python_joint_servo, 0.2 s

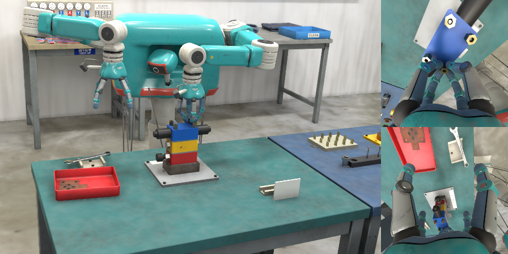R joints 91 62 -76 102 -77 89 107, 458 -232 245, 0 0 -100, -67 74 0, 126, tips 0 -73 123, 73 0 123, 0 73 123, -73 0 123. L joints 87 23 -68 82 87 -95 166, 458 21 179, 0 2 -100, 2 -100 -3, 11, tips 0 13 124, 13 0 124, 0 -12 124, -12 0 124. Torso joints 472. Base. Camera 1977 -307 707, -92 20 -34, 19 98 5
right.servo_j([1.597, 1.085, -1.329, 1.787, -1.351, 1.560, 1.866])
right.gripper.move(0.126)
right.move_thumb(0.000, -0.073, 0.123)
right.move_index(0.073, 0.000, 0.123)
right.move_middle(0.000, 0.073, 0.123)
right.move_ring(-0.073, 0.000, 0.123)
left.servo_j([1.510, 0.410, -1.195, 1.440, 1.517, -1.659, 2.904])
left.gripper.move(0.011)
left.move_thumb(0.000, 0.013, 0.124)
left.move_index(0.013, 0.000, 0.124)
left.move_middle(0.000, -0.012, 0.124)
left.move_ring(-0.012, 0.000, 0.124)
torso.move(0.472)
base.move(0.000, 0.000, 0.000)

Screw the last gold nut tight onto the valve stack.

right.servo_j([1.590, 1.084, -1.332, 1.789, -1.356, 1.554, 1.867])
right.move_thumb(0.000, -0.072, 0.123)
right.move_index(0.072, 0.000, 0.123)
right.move_middle(0.000, 0.072, 0.123)
left.servo_j([1.507, 0.411, -1.204, 1.443, 1.515, -1.649, 2.827])
left.gripper.move(0.000)
left.move_thumb(0.000, 0.006, 0.120)
left.move_index(0.001, 0.000, 0.117)
left.move_middle(0.000, -0.001, 0.117)
left.move_ring(-0.002, 0.000, 0.118)
torso.move(0.476)
